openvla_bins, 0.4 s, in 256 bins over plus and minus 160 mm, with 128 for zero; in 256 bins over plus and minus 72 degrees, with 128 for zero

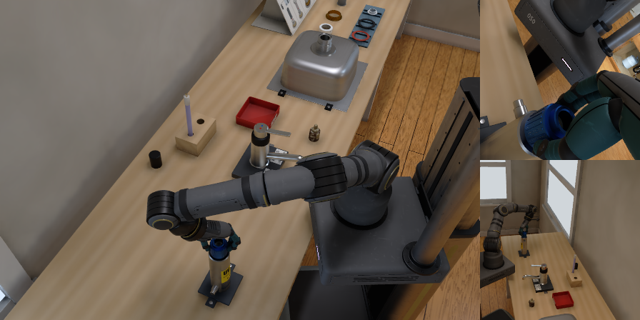R -49 199 1078, -1 66 76, 99 -12 11, 35, tips 13 15 104, 17 63 105, 4 62 105. Base. Camera 1138, 1 -66 -75

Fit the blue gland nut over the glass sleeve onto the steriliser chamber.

129 127 129 128 100 96 127 127 119 129 128 134 129 128 133 129 128 128 128
